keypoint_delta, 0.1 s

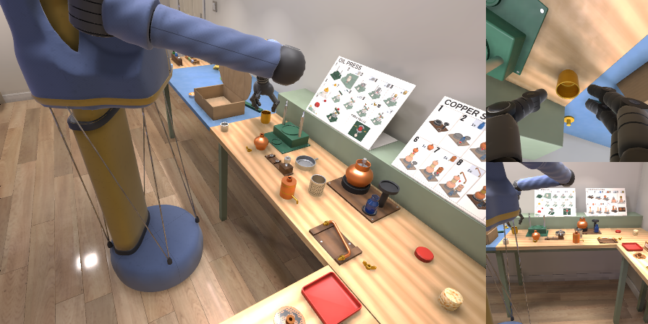R 154 660 1417, 18 93 32, -87 0 49, 72, tips 0 -48 177, 15 46 178, -15 46 178. Base. Camera 765, 3 59 81, 100 -4 0

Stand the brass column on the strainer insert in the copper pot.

R501510502505500498497500502t500500500m500500500 B500500500
